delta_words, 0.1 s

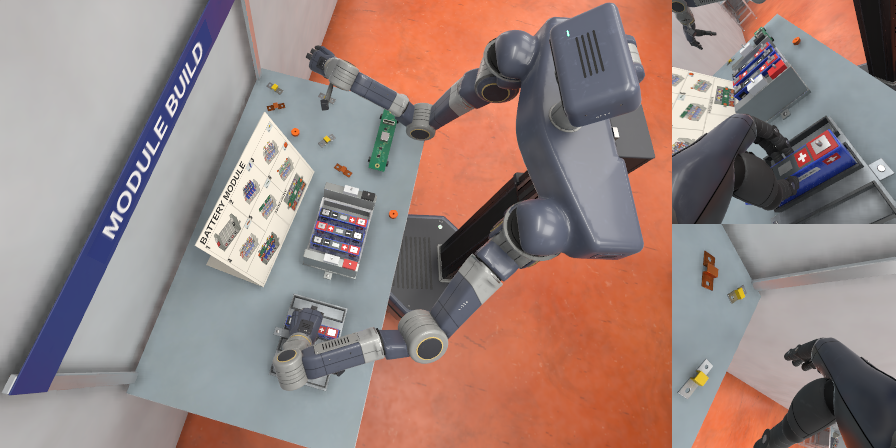R 31 1089 923, 32 77 56, -87 0 49, 96, tips 15 -13 123, 21 106 124, 4 106 125, -13 107 122, -28 104 102. L -4 1147 103, 1 100 0, -26 0 -97, 21, tips 15 -30 124, 24 -66 125, 5 -66 125, -10 -40 59, -21 -40 54. Base. Camera 1244, 5 94 33, 100 -5 0

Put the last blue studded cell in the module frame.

R right 0t500500500i500500500m500500500r500500500l500500500 L left 1 up 4 tipaway 0 close 15t504469486i498516495m500517493r500499498l500500499 B500500500
